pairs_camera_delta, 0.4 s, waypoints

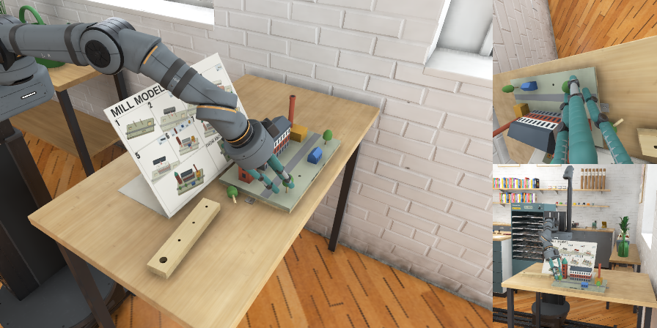R 90 47 898, 50 54 67, 2 77 -63, 32. Base. Camera 650, 0 -79 -61

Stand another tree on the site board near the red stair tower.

position x=+0 y=+7 z=+5 rotation rx=+0.2 ry=+0.1 rz=-0.7 grip=-8 | base forward=+0 left=+1 turn_left=+0.0
